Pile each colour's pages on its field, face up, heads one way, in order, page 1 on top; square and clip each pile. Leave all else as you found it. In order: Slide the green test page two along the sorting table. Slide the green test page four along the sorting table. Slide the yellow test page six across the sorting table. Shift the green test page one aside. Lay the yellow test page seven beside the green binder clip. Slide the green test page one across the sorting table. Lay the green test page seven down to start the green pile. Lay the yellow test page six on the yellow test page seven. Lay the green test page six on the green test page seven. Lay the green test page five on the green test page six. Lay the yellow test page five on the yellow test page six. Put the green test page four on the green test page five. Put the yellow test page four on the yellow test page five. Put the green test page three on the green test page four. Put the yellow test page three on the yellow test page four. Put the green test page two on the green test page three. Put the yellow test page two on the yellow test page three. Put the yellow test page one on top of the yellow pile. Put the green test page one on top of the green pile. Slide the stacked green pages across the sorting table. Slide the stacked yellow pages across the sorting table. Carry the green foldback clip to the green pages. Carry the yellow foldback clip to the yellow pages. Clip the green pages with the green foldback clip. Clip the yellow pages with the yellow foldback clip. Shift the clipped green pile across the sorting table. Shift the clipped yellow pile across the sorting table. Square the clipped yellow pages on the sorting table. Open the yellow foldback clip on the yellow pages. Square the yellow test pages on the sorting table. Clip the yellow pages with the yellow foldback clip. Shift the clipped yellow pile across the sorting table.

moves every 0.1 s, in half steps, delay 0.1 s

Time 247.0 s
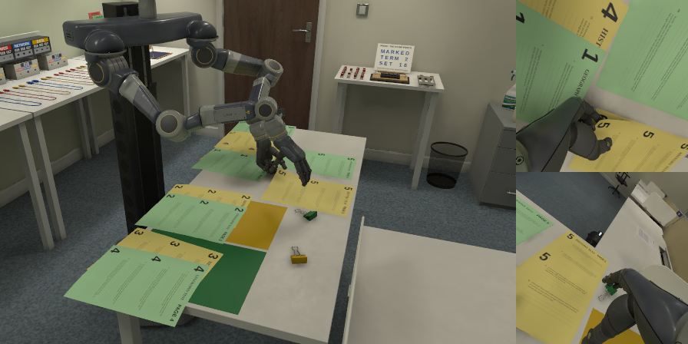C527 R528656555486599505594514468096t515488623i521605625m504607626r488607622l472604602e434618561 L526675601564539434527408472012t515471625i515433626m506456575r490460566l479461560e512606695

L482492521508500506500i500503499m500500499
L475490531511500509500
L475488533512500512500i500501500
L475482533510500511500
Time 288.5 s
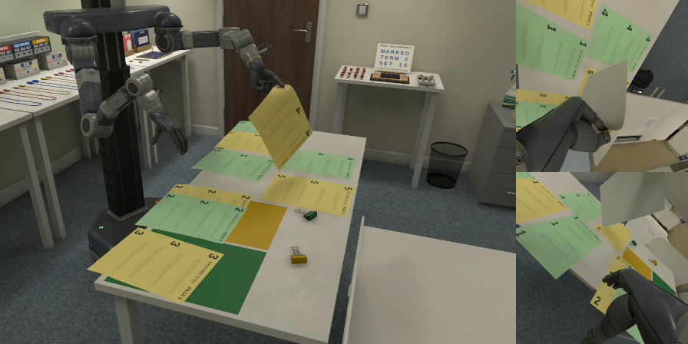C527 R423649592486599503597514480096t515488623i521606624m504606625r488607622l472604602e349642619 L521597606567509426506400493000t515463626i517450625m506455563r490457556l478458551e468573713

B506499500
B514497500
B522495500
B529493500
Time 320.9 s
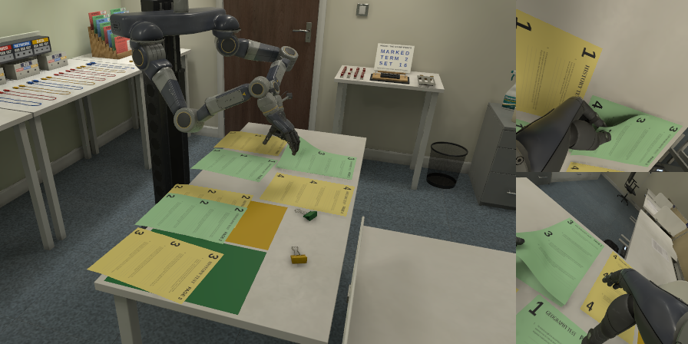C527 R525654610486599504595514472096t515488623i521606624m504606625r488607622l472604602e436635621 L542668661565537434526407474000t516462626i518449626m506455563r490457556l478458551e533602755

R582508543499506497500 L491538509502500501500
R575508538499506497500 L491534509502500501500
R545502522 L493518506
R512498507
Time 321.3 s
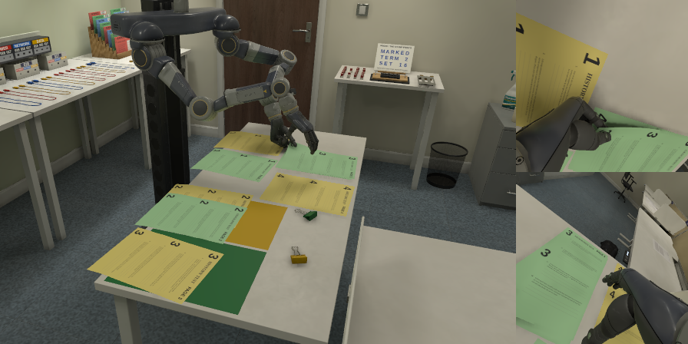C527 R543656619486599504594515468096t515488623i521606624m504606625r488607622l472604602e449625626 L540676663565539434527408473000t516462626i518449626m506455563r490457556l478458551e531607755

hold
L496498498
hold
hold
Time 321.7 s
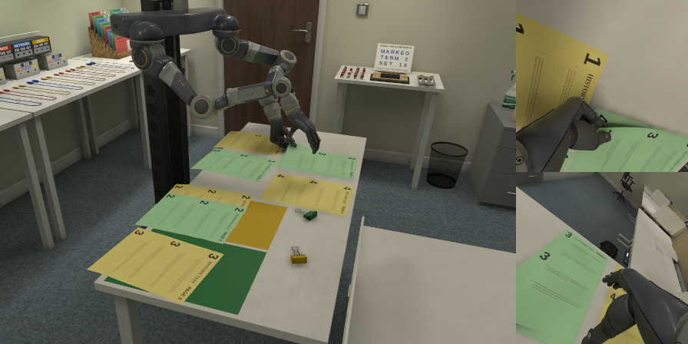C527 R543656619487599504594514468096t515488623i521606624m504606625r488607622l472604602e450624627 L540676663565539434527408472000t516462626i518449626m506455563r490457556l478458551e531607755

hold
L499498506500512500500
L500498511500520500500
L499498508500514500500
hold
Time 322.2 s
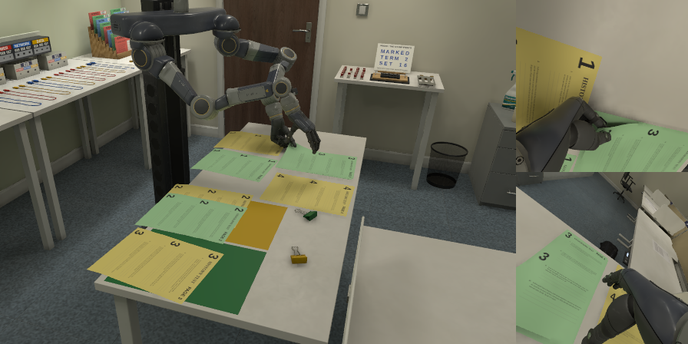C527 R543656619487599504594514468096t515488623i521606624m504606625r488607622l472604602e450624627 L540676664559539429525408470000t516462626i518449626m506455563r490457556l478458551e531604758

hold
hold
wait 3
L495498502500502500500
L491500505
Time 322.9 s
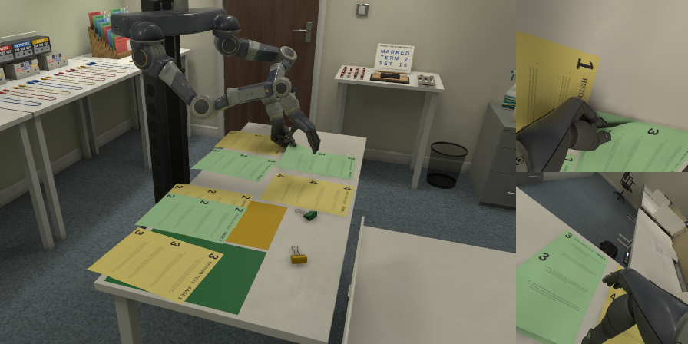C527 R543656619487599504594514468096t515488623i521606624m504606625r488607622l472604602e450624627 L540676664558539428525408470000t516462626i518449626m506455563r490457556l478458551e531603758

hold
hold
hold
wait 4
L500498496500496500500
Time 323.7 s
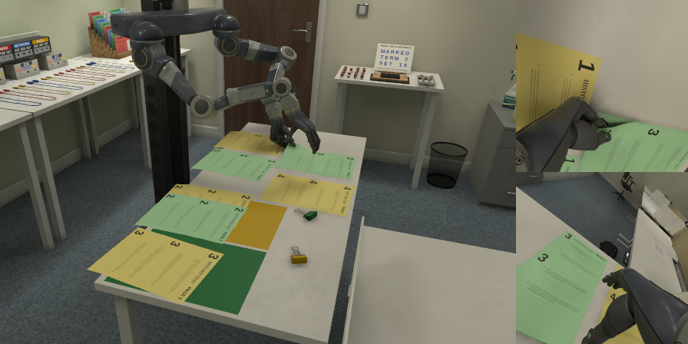C527 R543656619487599504594514468096t515488623i521606624m504606625r488607622l472604602e450624627 L539676665557539428524408470000t516462626i518449626m506455563r490457556l478458551e531603759

L501498494500492500500
L496498498
L493498506
L493498506
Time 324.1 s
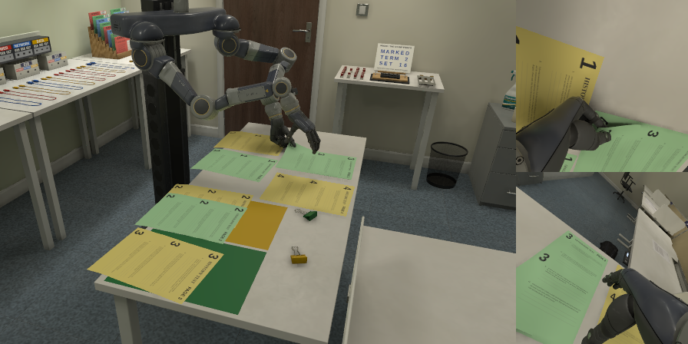C527 R543656619487599504594514468096t515488623i521606624m504606625r488607622l472604602e450624627 L539676664560539430526408471000t516462626i518449626m506455563r490457556l478458551e531604758

hold
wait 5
Lt500487496i500510496r500500501l500500501
Lt499496498i498501499m500501505r500501504l500500503
Lt499505498i497490500m500500506r500502508l501502506
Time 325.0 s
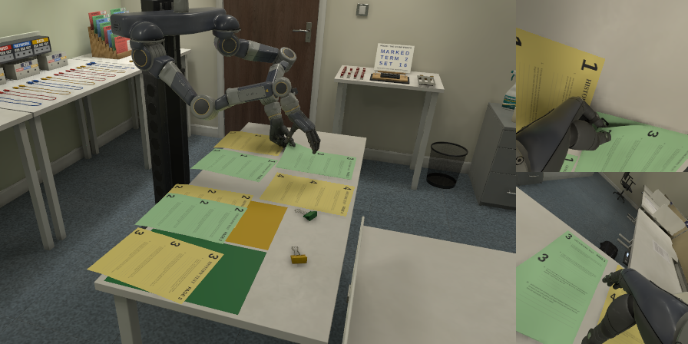C527 R543656619487599504594514468096t515488623i521606624m504606625r488607622l472604602e450624627 L539676665560539430526408471000t516462626i518449626m506455563r490457556l478458551e531604759

Lt500508498i498485500m500502508r500501505l501502507
Lt500509499i498485499m500500507
Lt500506500i499492500m500500502r500500502l500501503
Lm500500503
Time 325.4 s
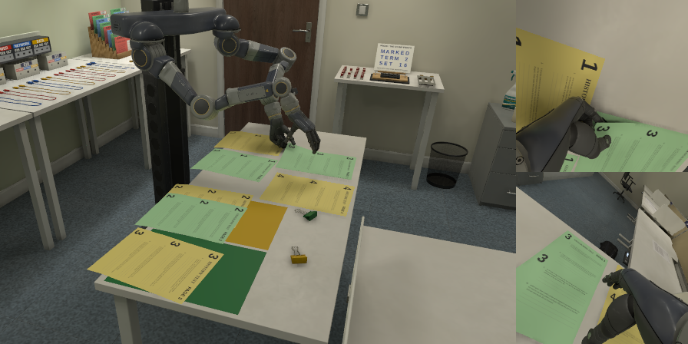C527 R543656619487599504594514468096t515488623i521606624m504606625r488607622l472604602e450624627 L539676665560539430525408471005t515469624i516440625m506457571r490459562l479460558e531604759

Li499495501m500500503r500500502
L498500499i499494501m500500502r500500502
L498498499m499499501
L498496499i499494501m499499501
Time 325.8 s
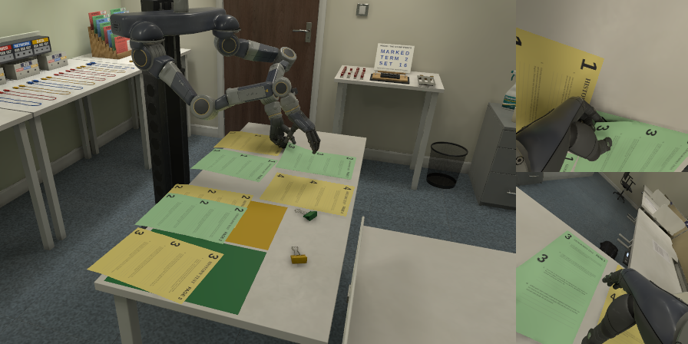C527 R543656619487599504594514468096t515488623i521606624m504606625r488607622l472604602e450624627 L539676664559539430526408470009t515471624i515438625m507457574r490459565l478461559e531604758

L498494499i499494501r500501501
L498494499
L498494499m500500499
L498494499
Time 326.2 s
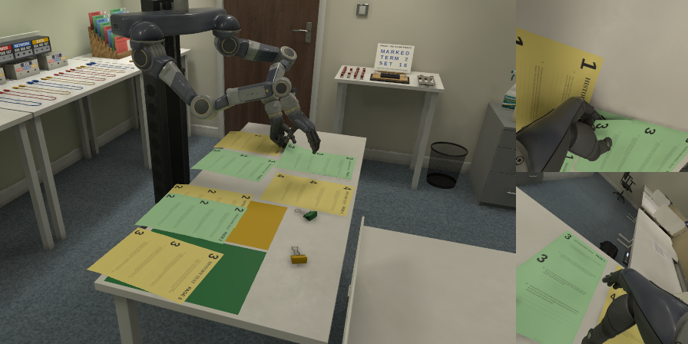C527 R543656619487599504594514468096t515488623i521606624m504606625r488607622l472604602e450624627 L539675664559539430526408470011t515471624i515434626m506456575r490460566l478461559e531603758

Li500499500
L490494509504498502500i500502500
L480492522508498506500i500503499
L474490528511500509500
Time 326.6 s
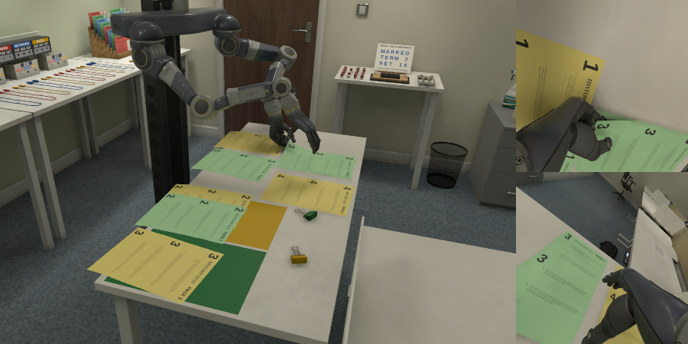C527 R544656619487599504594514468096t515488623i521606624m504606625r488607622l472604602e450624627 L538674666560541431527409469011t515471624i515433626m506456574r490460566l478461559e531602758

L473488532513500510500i500502500
L471478531511500509500
L470464533507500505500
L472450534
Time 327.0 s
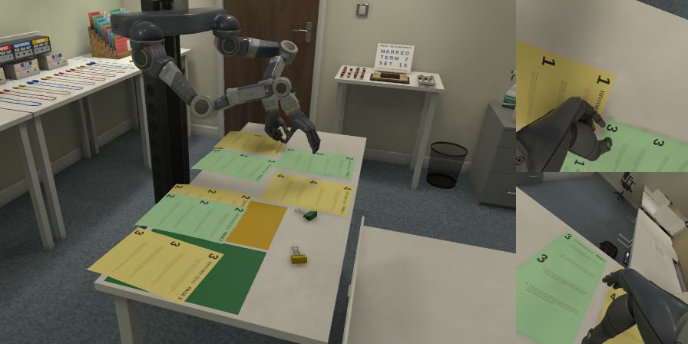C527 R543656619487599504594514468096t515488623i521606624m504606625r488607622l472604602e450624627 L532670673556551435533414461010t515471624i515435626m506456574r490460566l478461559e532596760

L472440534502500501500
L475452526
L486478511
hold
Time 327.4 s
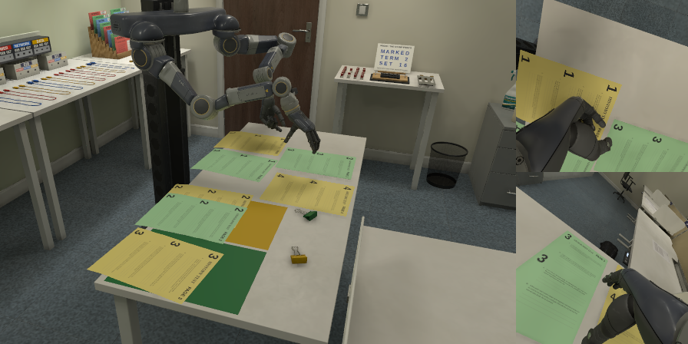C527 R543656619487599504594514468096t515488623i521606624m504606625r488607622l472604602e450624627 L527660679556552435534415460010t515471624i515436626m506456574r490460566l478461559e531588766

hold
hold
B500499500
B501495500
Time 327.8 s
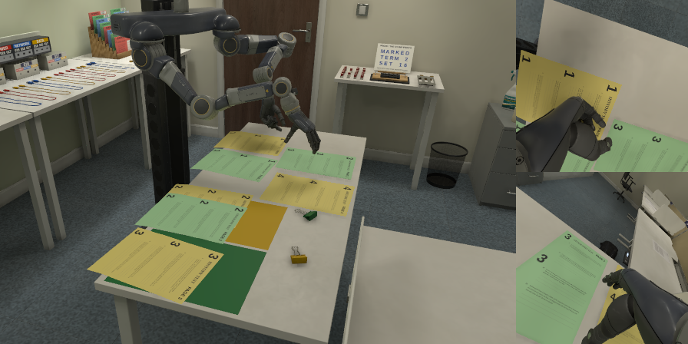C527 R544656619487599504594514468096t515488623i521606624m504606625r488607622l472604602e450624627 L527660679556552435534415460010t515471624i515436626m506456574r490460566l478461559e531588767

B501489500
B502483500
B502478500
B503473500
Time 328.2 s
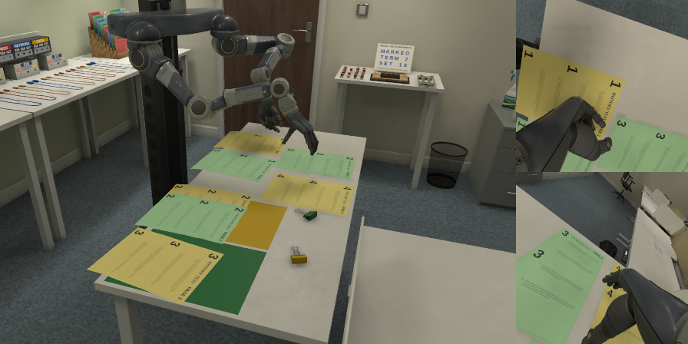C527 R540656615487599504594514468096t515488623i521606624m504606625r488607622l472604602e448624623 L524660675556552435534415461010t515471624i515436626m506456574r490460566l478461559e528588763

B504467500
B505462500
B505458500
B505454500
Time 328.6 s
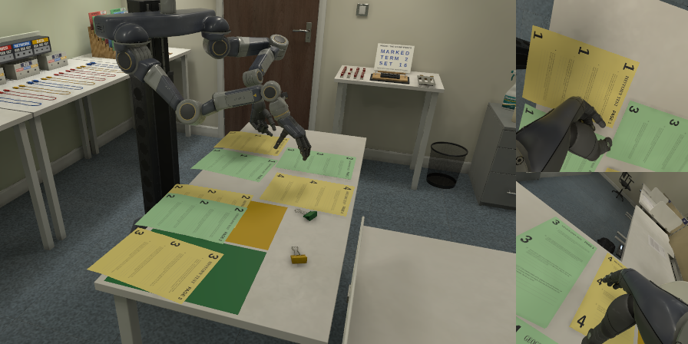C527 R532656602487599504594514468096t515488623i521606624m504606625r488607622l472604602e440624611 L515660662556552435534415461010t515471624i515436626m506456574r490460566l478461559e520588751

B505450501
B506446501
B507442500
B507438500
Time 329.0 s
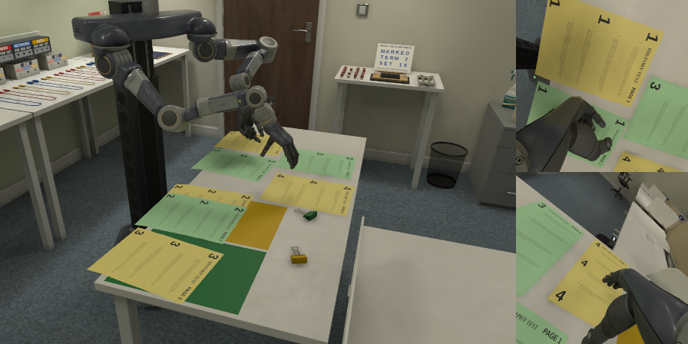C527 R519656583487599504594514468096t515488623i521606624m504606625r488607622l472604602e427624593 L502660643556552435534415461010t515471624i515436626m506456574r490460566l478461559e507588733

B507436500
B508434500
B508432500
B508430500
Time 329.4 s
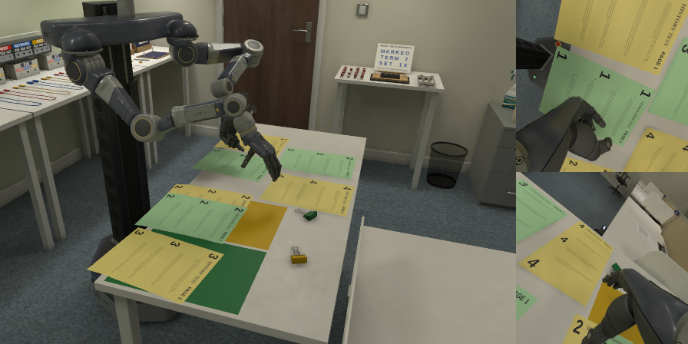C527 R502656558487599504594514468096t515488623i521606624m504606625r488607622l472604602e411624569 L486660619556552435534415461010t515471624i515436626m506456574r490460566l478461559e491588709

B508429500
B508428500
B508428501
B508429501
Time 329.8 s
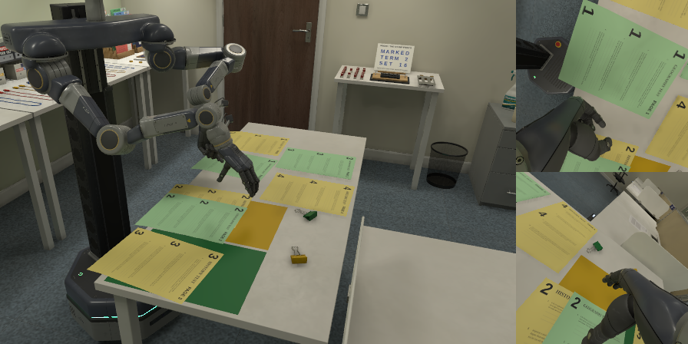C527 R484656532487599504594514468096t515488623i521606624m504606625r488607622l472604602e393624543 L468660592556552435534415461010t515471624i515436626m506456574r490460566l478461559e473588683

B508429500
B508430500
B508432500
B508434500
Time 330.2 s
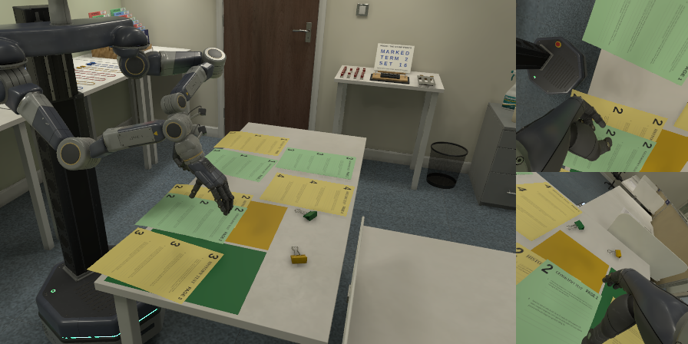C527 R467656506487599504594514468096t515488623i521606624m504606625r488607622l472604602e376624516 L450660566556552436534415461010t515471624i515436626m506456574r490460566l478461559e455588657

B507436500
B507439501
B506442501
B506445500
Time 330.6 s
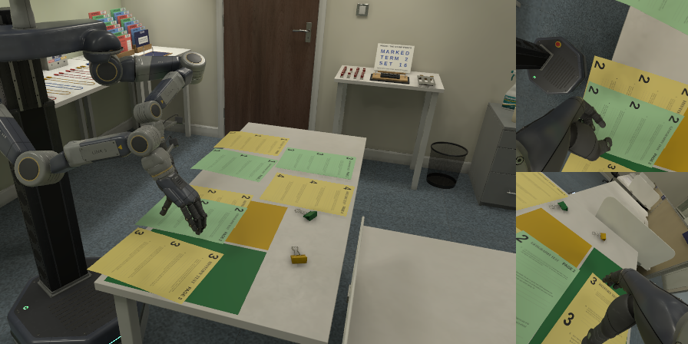C527 R451656482487599504594514468096t515488623i521606624m504606625r488607622l472604602e360624493 L434660543556552436534415461010t515471624i515436626m506456574r490460566l478461559e439588633

B506449500
B506454500
B505458500
B504463500
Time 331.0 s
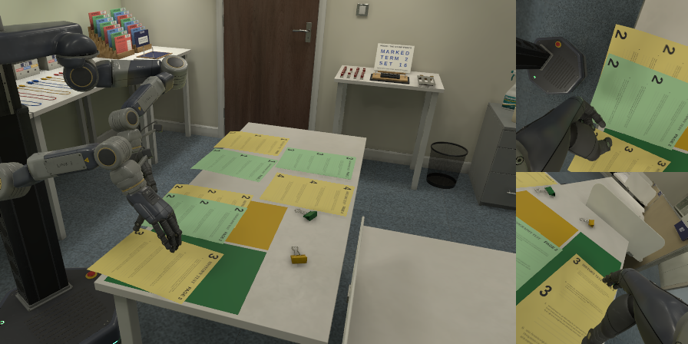C527 R438656464487599504594514468096t515488623i521606624m504606625r488607622l472604602e347624473 L422660524556552436534415461010t515471624i515436626m506456574r490460566l478461559e426588614

B503468500
B503473500
B503477500
B502483500
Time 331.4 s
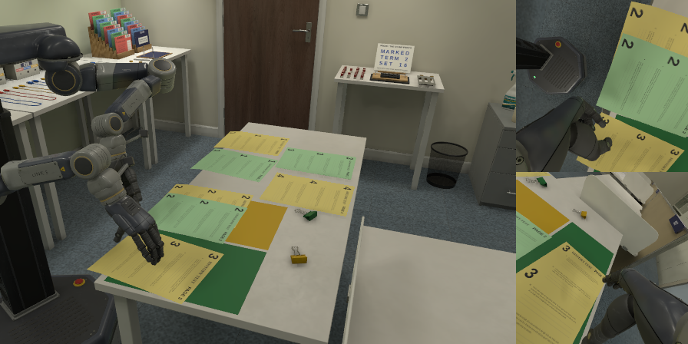C527 R430656453487599504594514468096t515488623i521606624m504606625r488607622l472604602e338624461 L414660513556552436534415461010t515471624i515436626m506456574r490460566l478461559e418588601

B501489500
B500495500
hold
hold
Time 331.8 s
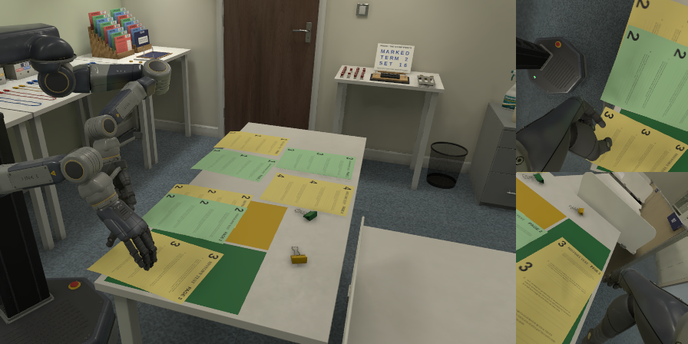C527 R428656449487599504594514468096t515488623i521606624m504606625r488607622l472604602e335624456 L411660509556552436534415461010t515471624i515436626m506456574r490460566l478461559e415588597

hold
hold
hold
R492506499498486499500 L467520494495504496500t500504500i500495500
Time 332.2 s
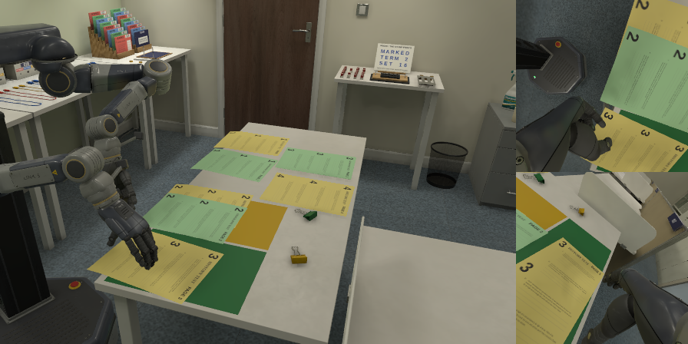C527 R428656450487599504594514468096t515488623i521606624m504606625r488607622l472604602e335624457 L412660510556552436534415461010t515471624i515436626m506456574r490460566l478461559e415588597

R487514499496470498500 L439544490491508491500t500510500i500490500
R486516498496466498500 L441554489491508491500t500509500
R486516498497466501500 L460558491492506494500
R487516499497466501500 L485564494
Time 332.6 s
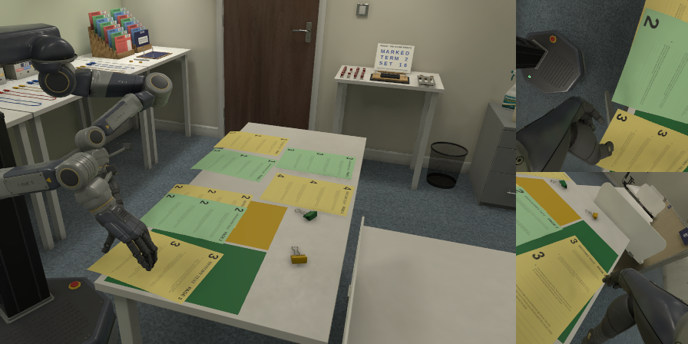C527 R426659449487599499598513488096t515488623i521606624m504606625r488607622l472604602e333626455 L402669507555545430528411464023t515480624i515427626m506456574r490460566l478461559e414599594

R487518499496466498500 L502562495
R486518498496466498500 L505538498
R486516498497466501500 L500512500
R486516498497468501500
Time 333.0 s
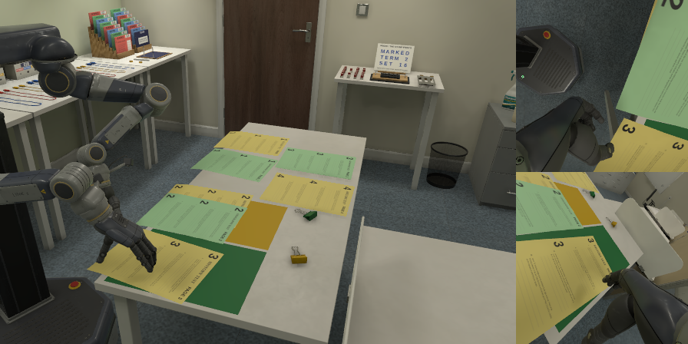C527 R424663448488599493598513514096t515488623i521606624m504606625r488607622l472604602e331628454 L402680506555544429527410465025t515481624i515426626m506456574r490460566l478461559e412607593

R486514498496470498500
R489508500498480499500
R496502500
hold
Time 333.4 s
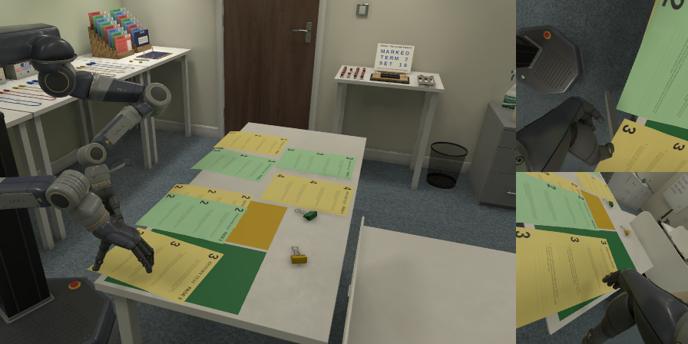C527 R422666448489599489594514532096t515488623i521606624m504606625r488607622l472604602e329628453 L402680506555544429527410465025t515481624i515426626m506456574r490460566l478461559e412607593

hold
hold
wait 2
R499530502 L520498494499502497500e501494503
R498560504 L542498488e506482501
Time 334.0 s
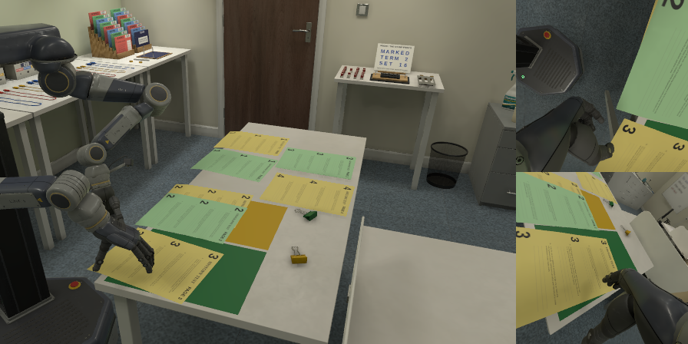C527 R422667448489599489594514531096t515488623i521606624m504607625r488607622l472604602e330628453 L402680506555544429527410465025t515481624i515426626m506456574r490460566l478461559e412607593

R498558504 L550498487500502500500e510474498
R499534502 L547496488e511470494
R497514501 L533480490
L518462493
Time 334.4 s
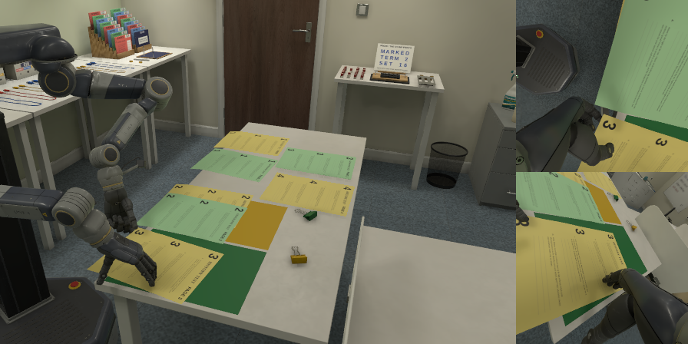C527 R423677449489599489594514531096t515488623i521606624m504606625r488607622l472604602e329630455 L413679503554544428526410465025t515481624i515426626m506456574r490460566l478461559e414602593

R495502498 L517458490
L522462490
L514478493
L503492497
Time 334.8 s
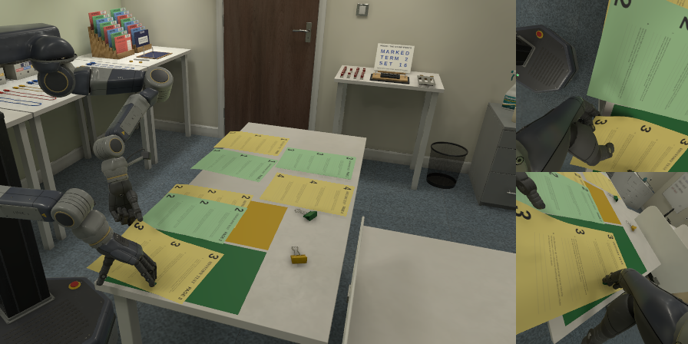C527 R423677449490599489594513532096t515488623i521606624m504607625r488607622l472604602e328631455 L418671502554544428526410465025t515481624i515426626m506456574r490460566l478461559e416593592

Rm500499500
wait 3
L497500501
L499500502
hold
Rm500499501
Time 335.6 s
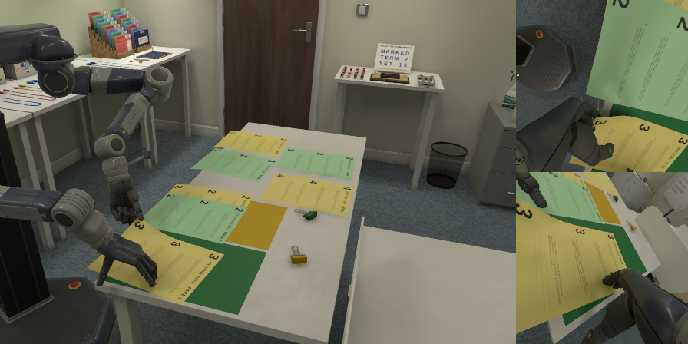C527 R423677449490599489594513532096t515488623i521606624m504607625r488607622l472604602e328631455 L418671502554544428526410465025t515481624i515426626m506456574r490460566l478461559e416593592

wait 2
L496502500t500495500i500506500
Rm499499501 L495506502
L494508504t500495500i500507499
R496498500 L494508504t500496500i500507499
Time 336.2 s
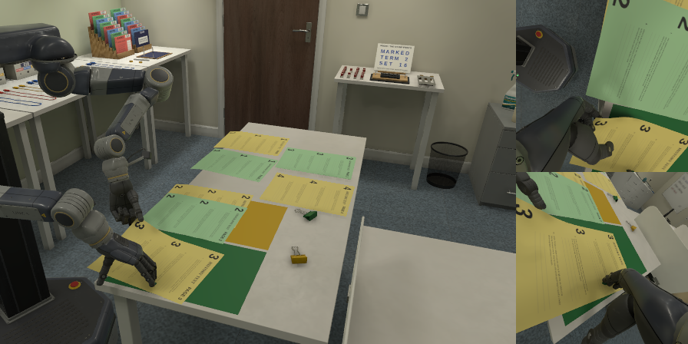C527 R423677449490599489594513532096t515488623i521606624m504607625r488607622l472604602e328631455 L418672502554544428526410465019t515477624i515430626m506456574r490460566l478461559e416593592

R496480500 L495508502t500496500i500506500
R498456499m500498500 L495508502t500496500
R498442499m500500499 L494508504t500496500i500504500
R496448500 L494508504t500496500i500506500
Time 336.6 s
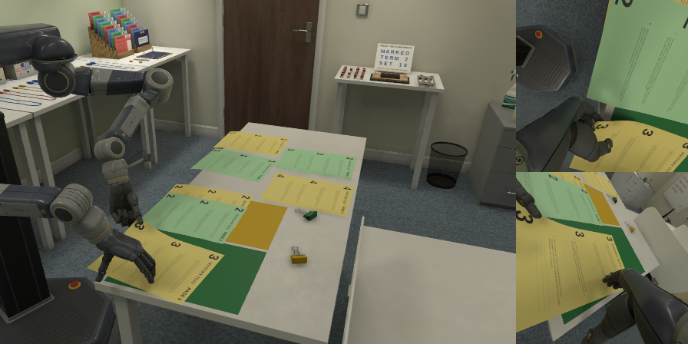C527 R422673449489599489594514532096t515488623i521606624m503606626r488607622l472604602e329630454 L417674502554544428526410465012t515473624i516436626m506456574r490460566l478461559e416595592

R497468501m501501499 L494508504t500496500
L494506504t500496500i501505500
L496504500t500496500i501506500
L496500498t500496500i501506500
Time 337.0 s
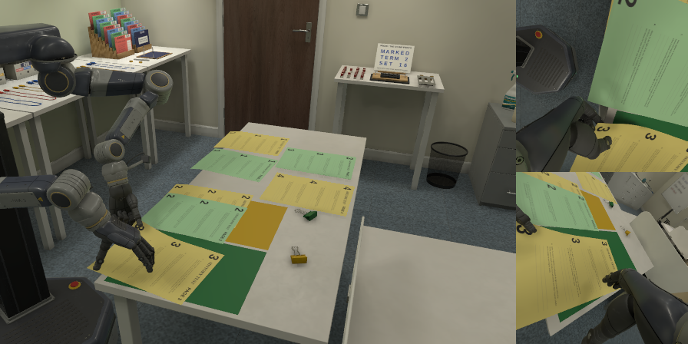C527 R422666449489599489594514531096t515488623i521606624m504606625r488607622l472604602e330628453 L416676503554544428526410465004t515468624i516442626m506456574r490460566l478461559e415597593

Lt500495500i501506500
Lt500495500i501506499
Lt500495500i501506498
R498498499 Lt500495500
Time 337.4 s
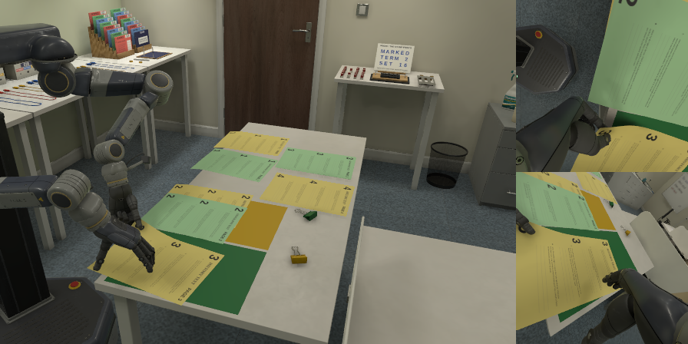C527 R422666449489599489594514531096t515488623i521606624m504606625r488607622l472604602e330628453 L416676503554544428526410465000t515463625i517449626m506456574r490460566l478461559e415597593

Lt500494500
Lt500492500i500504499
Lt500495498i500502499
Lt501490496i501508497m500500499r500499498l501500499
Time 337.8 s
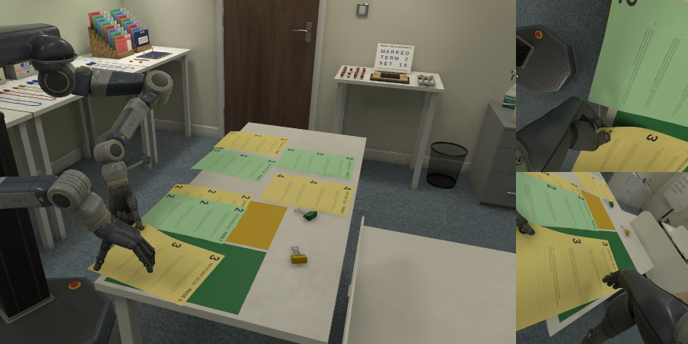C527 R423666449489599489594514531096t515488623i521606624m504606625r488607622l472604602e330628453 L416676503554544428526410465000t515461626i517448626m506456574r490460566l478461559e415597593

Lt501485495i502513495m500500497r500500497l501500497
R494498499498502499500 L497498501
R466488483500510500500 L498484504m500500497r500500497
R432476461502520501500 L501466507m501500497r500500497l501499497
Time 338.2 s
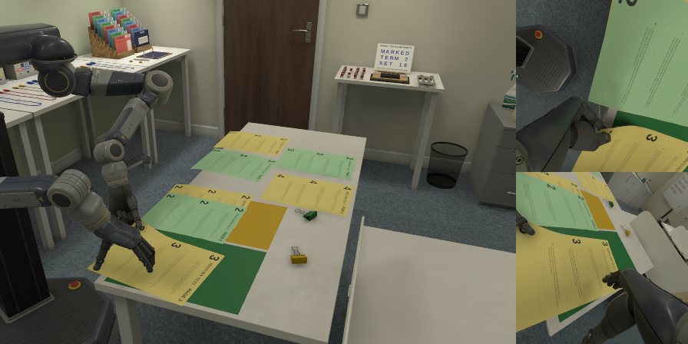C527 R422666448489599489594514531096t515488623i521606624m504606625r488607622l472604602e329628453 L416676503554544428526410465000t515463626i517450625m506456571r490460564l479461557e415597593

R416468448504526500500 L508442508497500497500m501500497
R412468448504526500500 L513424510493502495500m500500497r500500497
R412470448504526502500 L519414513493502495500m500500497r500500497l500500498e488436536
R413470450504526502500 L522412514492500494500m500500497l500500498e480430535
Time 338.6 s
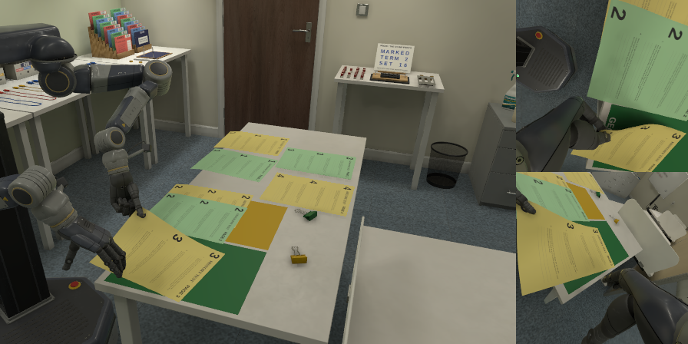C527 R406660439488599493598513514096t515488623i521606624m504606625r488607622l472604602e318637450 L418664505554541427524409467000t515462626i517450625m507456568r490460561l479460554e415587597

R413470449504526502500 L524410511492500494500m500500497r500499497e477426532
R412470448504526502500 L524410506492498492500m500500497l500499499e476430524
R412468448504526502500 L526408501491496491500m500499498l500499499e474436519
R415470449504526502500 L528408495491494491500r499499499e476466524
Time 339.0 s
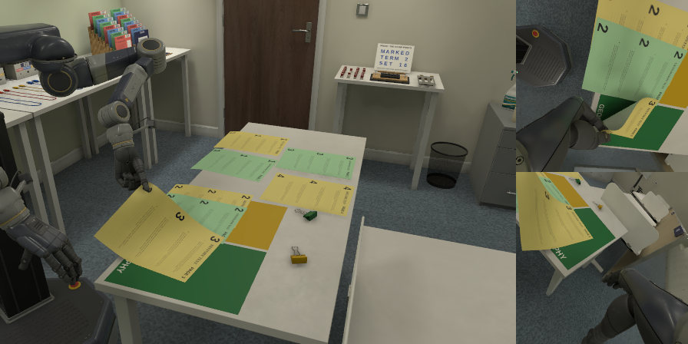C527 R387653428487599498599513494096t515488623i521606624m504606625r488607622l472604602e308642449 L424644508557534425520406472000t515462626i517450625m506456564r491459557l479460552e410570604

R443480466504518502500 L530406491491492491500i502511496m500499499l500499499e482494521
R479492488 L533406490489492491500r499499499e487508520
L535406489489492491500r500498499e494520513
L535408489491490491500e502516505
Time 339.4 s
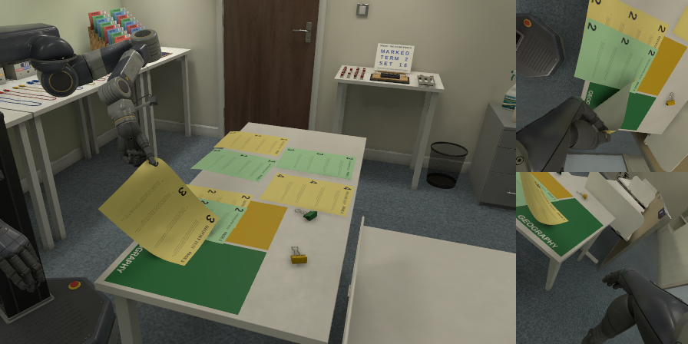C527 R375649420487599503597514482096t515488623i521606624m504606625r488607622l472604602e303643448 L431623506562525426516403480000t515462626i517450625m506455563r490458556l478459551e405566610

L535412485491490491500e511516490
L534420478489492491500e515510480
L540438465491494491500e523500467
L548456451e535506450
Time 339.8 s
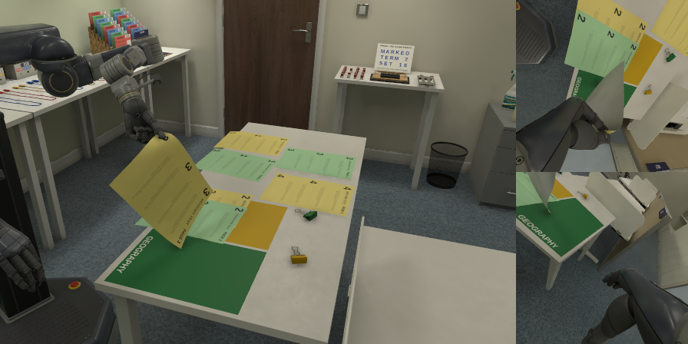C527 R375649421486599502597514482096t515488623i521606624m504606625r488607622l472604602e303643447 L439603502568516429511401488000t515462626i517450625m506455563r490457556l478458551e406569609

L554476437497502497500
L557492425497502497500
L557498420497502497500
R496498500 L557498420497502497500
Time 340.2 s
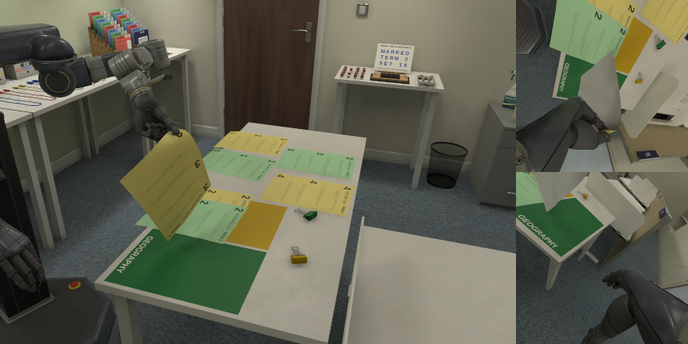C527 R375649420486599502597514482096t515488623i521606624m504606625r488607622l472604602e303643447 L452597489569512429509401491000t515462626i517450625m506455563r490457556l478458551e414570596

L557498420497502497500e525504419
L557500420497502497500e520504421
L550498417497502497500
L538500414499502497500
